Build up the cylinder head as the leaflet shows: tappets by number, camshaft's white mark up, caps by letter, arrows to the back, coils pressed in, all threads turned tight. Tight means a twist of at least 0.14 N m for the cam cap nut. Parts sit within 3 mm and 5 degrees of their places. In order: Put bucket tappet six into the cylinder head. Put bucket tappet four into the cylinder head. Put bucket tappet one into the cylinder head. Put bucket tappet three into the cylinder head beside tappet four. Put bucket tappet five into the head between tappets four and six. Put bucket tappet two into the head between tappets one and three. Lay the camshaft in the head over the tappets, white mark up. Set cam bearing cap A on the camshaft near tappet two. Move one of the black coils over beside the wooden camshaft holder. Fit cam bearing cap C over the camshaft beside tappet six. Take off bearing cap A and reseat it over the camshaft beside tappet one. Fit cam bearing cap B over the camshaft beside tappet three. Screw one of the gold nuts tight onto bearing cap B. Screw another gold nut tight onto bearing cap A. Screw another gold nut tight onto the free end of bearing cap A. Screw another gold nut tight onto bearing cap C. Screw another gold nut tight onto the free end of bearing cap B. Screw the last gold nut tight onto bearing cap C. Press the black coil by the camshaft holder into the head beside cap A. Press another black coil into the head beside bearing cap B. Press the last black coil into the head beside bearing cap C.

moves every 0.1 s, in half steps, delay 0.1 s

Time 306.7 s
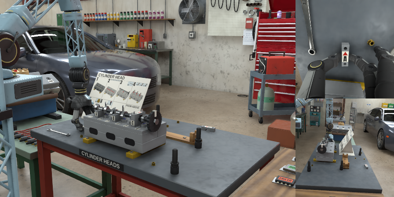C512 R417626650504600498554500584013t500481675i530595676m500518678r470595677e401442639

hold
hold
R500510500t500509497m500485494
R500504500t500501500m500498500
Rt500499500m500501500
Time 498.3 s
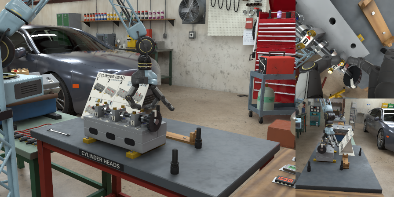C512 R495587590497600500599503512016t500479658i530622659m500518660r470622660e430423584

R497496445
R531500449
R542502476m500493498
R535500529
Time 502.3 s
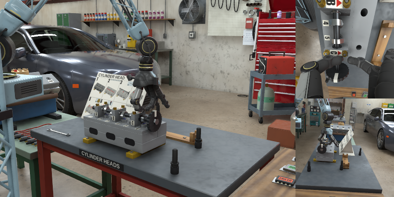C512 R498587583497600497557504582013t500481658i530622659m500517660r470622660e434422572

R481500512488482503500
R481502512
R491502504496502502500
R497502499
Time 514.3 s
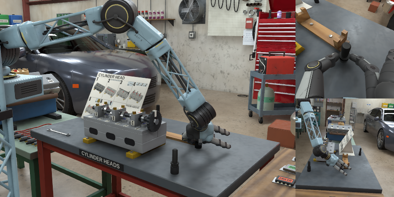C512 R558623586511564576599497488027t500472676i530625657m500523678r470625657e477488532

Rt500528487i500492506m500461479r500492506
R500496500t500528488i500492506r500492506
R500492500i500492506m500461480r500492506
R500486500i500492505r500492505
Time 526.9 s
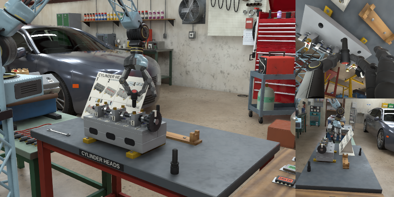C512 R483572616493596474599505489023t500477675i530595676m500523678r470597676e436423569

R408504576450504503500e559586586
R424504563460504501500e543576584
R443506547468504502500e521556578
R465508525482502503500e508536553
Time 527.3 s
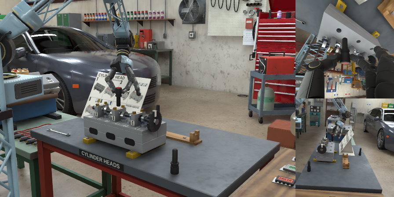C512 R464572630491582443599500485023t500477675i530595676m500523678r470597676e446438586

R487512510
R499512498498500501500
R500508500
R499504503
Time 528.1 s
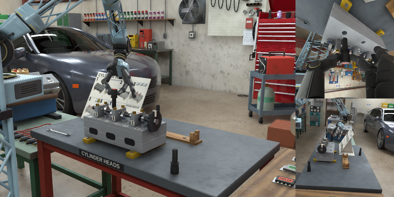C512 R460575633490577436599500484023t500477675i530595676m500523678r470597676e448444594

R495516504503500497500
R492532507506500493500
R493530505
R496518502
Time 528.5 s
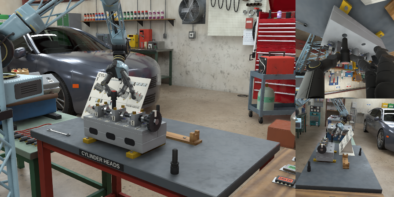C512 R459578634492578438599498484023t500477675i530595676m500523678r470597676e448444595

R500512500t500537480m500442460r500499500e508510499
R500512500
R502512499
R500510500r500499500
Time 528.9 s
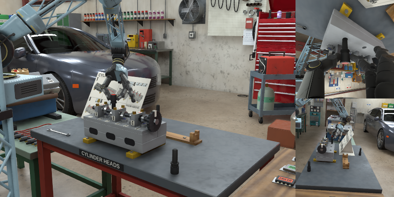C512 R459582634492578438599497484023t500477675i530595676m500523678r470596676e449446595

R500506500
R500502500
hold
hold
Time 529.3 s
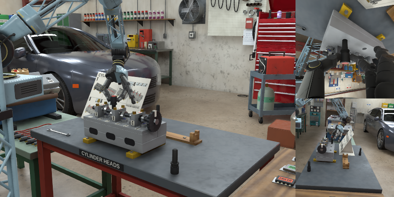C512 R459583634492578438599497484023t500477675i530595676m500523678r470595676e449447596

R500512500
R500526500
R500532500
R498530501e512520508
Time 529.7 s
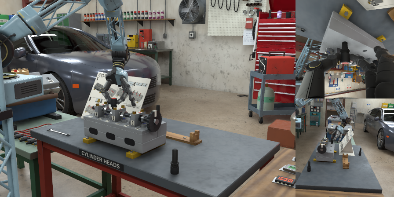C512 R459587634492578438599497484023t500477675i530595676m500523678r470595676e450449597

R498528501e511520506
R500528500e509518507
R501522502e507514506
R500516500e506510504
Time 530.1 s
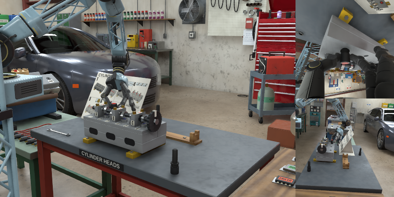C512 R459593634492578438599497484023t500477675i530595676m500523678r470595676e452453599

R500514500e503508503
R500518500502500499500e503510503
R500524500t500538479m500443462e507514501
R501528497
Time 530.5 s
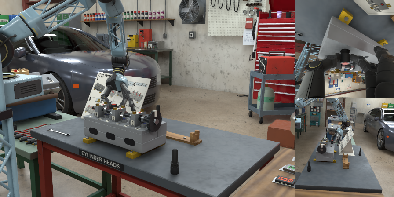C512 R459594635493578438599497484022t500478674i530595676m500524677r470595676e453455600

hold
R502526499
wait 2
R502516499
R502508499
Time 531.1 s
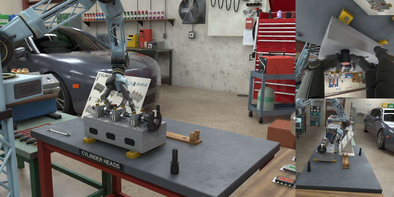C512 R458595635493578438599496484022t500478674i530595676m500524677r470595676e453455600

R502504499
R502500499
R502498499
R502496499
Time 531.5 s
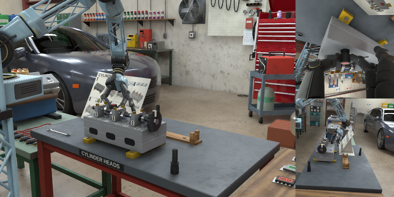C512 R458594635493578438599497484022t500478674i530595676m500523677r470595676e453454600

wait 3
R500498500t500520492m500467486
R500500500t500501500m500499500
Rt500499500m500500501
R500498500m500500499
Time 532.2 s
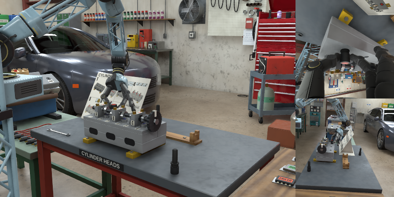C512 R459594635493579439599497484026t500476675i530595676m500525678r470595676e452454599

R501496497t500500499m500500499
R501488497t500500499
R501464497t500496500i500502499m500504500r500502499e492478486
R505442491502500499500t500490500i500515492m500509500r500515492e485458469
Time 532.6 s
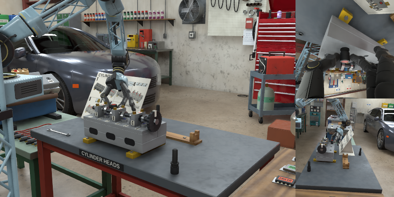C512 R459592634492579439599497484029t500474675i530595676m500526678r470595676e452453599

R518434465513500499500t500485500i500522487m500512500r500517491e479432431
R532436435523500497500t500487500i500522486r500516490e474414394
R540448417527500498500t500493500i500514489r500515489e472418382
R540462419527498498500i500509493r500513490e469430387
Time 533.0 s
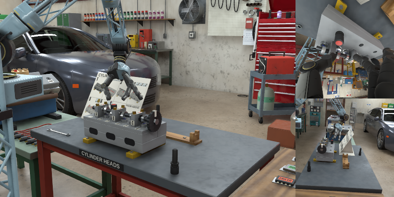C512 R464578625494585448599497484053t500460675i530617663m500537678r470612667e448439585

R540474423527498498500i500505495r500509493e461438399
R542480418529498497500t500500501i500504497r500505496e442432420
R546486410531500496500r500503498e427430441
R549490402533500497500i500504496e423436449
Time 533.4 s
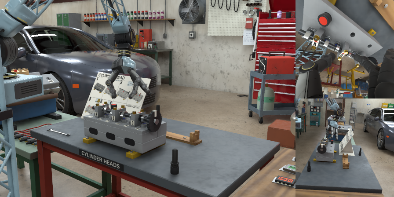C512 R473574608497595467599498485055t500459676i530622660m500538678r470623658e438424564

R555494396537498496500i500503497e433448447
R554496398536498494500e450464445
R548498405533500495500i500504497e469478444
R546500412531500496500e483490438
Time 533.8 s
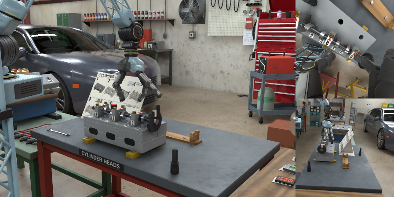C512 R484572587500600493599499486055t500460676i530622659m500538678r470625657e425413552

R545500413531498496500i500502498e493500429
R545500413530498494500e499506423
R543500416530498494500e504514419
R542502418529498497500e509520415
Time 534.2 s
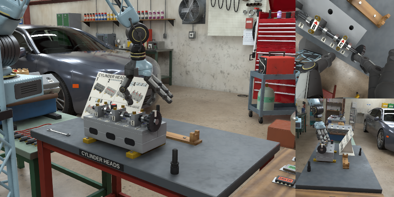C512 R494572569503599516599499486055t500460676i530625657m500538678r470625657e423413537

R543502416531498496500e510528414
R548504410533498495500e514534412
R550506404535498495500e521542414
R553518401536498494500e536554419
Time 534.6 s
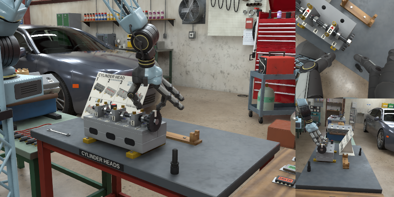C512 R504573550506592538599499487055t500460676i530625657m500538678r470625657e425418519

R554534398536498494500e550570426
R549554407535500495500e564584440
R542570418530500494500e573592457
R536584436524500495500e581598476
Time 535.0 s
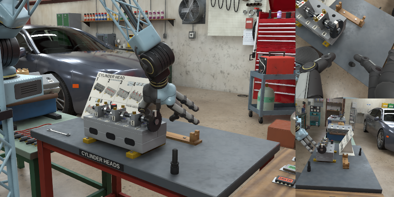C512 R514579532508581558599498488055t500460676i530625657m500538678r470625657e435433504

R532592446520500496500e580602489
R526596453518500497500e576608491
R524598453516500496500e557610470
R518586460514500497500e536602455
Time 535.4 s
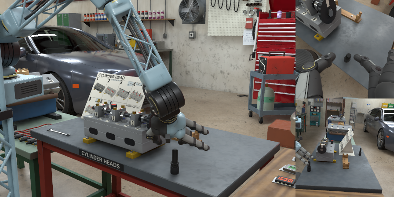C512 R522601518510569572599497488055t500460676i530625657m500538678r470625657e452455500

R514566471510502498500
R508542484506502498500
R503524497
R500512500
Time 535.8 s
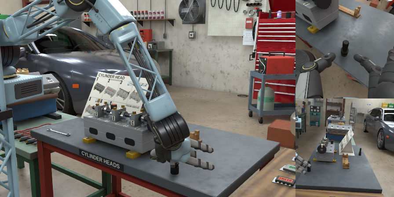C512 R524613512511564576599497488055t500460676i530625657m500538678r470625657e458473492

R500508500
R500506500
hold
hold
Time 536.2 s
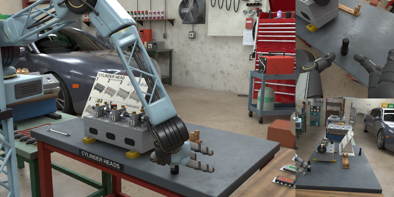C512 R525615512511564576599497488055t500460676i530625657m500538678r470625657e458475492

R499502503
R502512516
R504522531
R503526535
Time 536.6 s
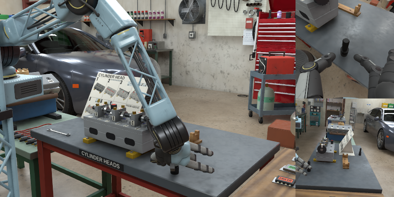C512 R525617515512564576599497488055t500460676i530625657m500538678r470625657e459476492

R503524529
R503518523
R503514518
R500508511
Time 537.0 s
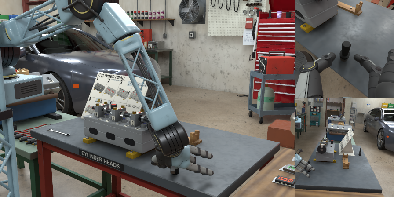C512 R526622520511564576599497488055t500460676i530625657m500538678r470625657e461479494

R500502504
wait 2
Rt500502500m500499501
Rt500505500m500496501
Rt500505500m500495500
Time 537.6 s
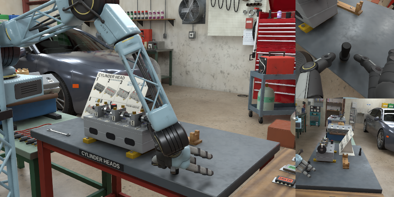C512 R526623521512564576599497488055t500460676i530625657m500538678r470625657e462479494

Rt500506500m500494500
Rt500506500m500494500
Rt500506500m500495500
Rt500506500m500494500
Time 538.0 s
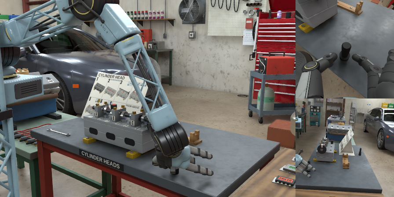C512 R526622521512564576599497488043t500466676i530625657m500532678r470625657e462479494

Rt500506500m500494500
Rt500506500m500495500
Rt500506500m500494500
Rt500502500m500494500
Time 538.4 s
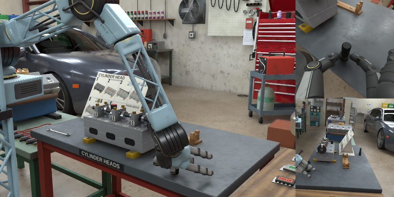C512 R526622521512564576599497488030t500472676i530625657m500526678r470625657e462479494

Rt500505498i500499501m500491497
Rt500516494i500494505m500476490r500496503
Rt500526489i500493506m500463481r500493506
Rt500529487i500492506m500460479r500492506
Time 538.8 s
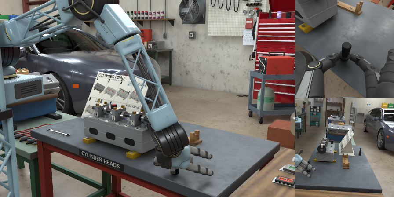C512 R526622521512564576599497488025t500474676i530623658m500523678r470624658e462479494

R500494500t500529487i500492506m500459478r500492506
R500490500i500492506r500492506
R500484500t500527488i500492505r500492505
R498480501498500501500i500492505r500492505
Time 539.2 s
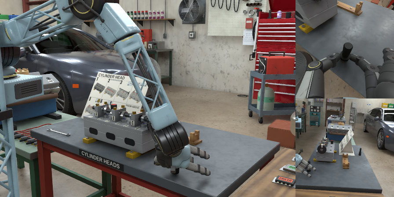C512 R526622521512564576599497488023t500476675i530613666m500522678r470614665e461478494

R503464503492500501500i500492505r500492505
R510454509484500502500i500492505r500492505
R523468521461502505500i500492505r500492505e496422571
R534494530439502510500i500493503r500493504e503424598
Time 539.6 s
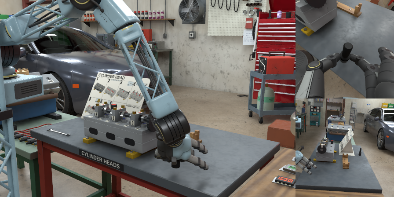C512 R527616521511567573599497488023t500476675i530605671m500522678r470606671e460470499

R536502531437504508500e509438607
R535502527444504505500e512458605
R528504521450502505500i500498501r500498500e516474610
R528506521454502504500e519486615
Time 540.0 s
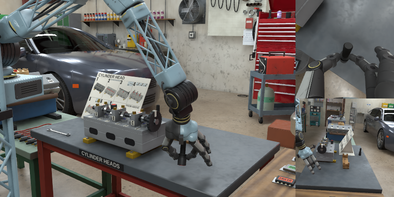C512 R533615526508590542599498486023t500476675i530597675m500522678r470598675e462457519

R527504524456502503500i500498501r500498501e518496620
R523504521457502505500e518506624
R523506521457504505500e518518629
R526508522457504505500e515528632
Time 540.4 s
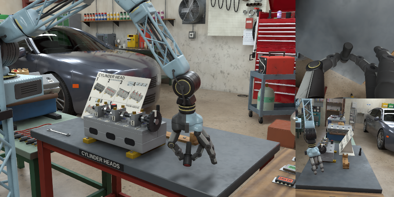C512 R539616530504600507599497486023t500476675i530595676m500522678r470596676e465456543

R526508522456502503500e512538631
R523508521456502503500e510548625
R526510522454502504500e507562624
R529512525448502504500e507582629
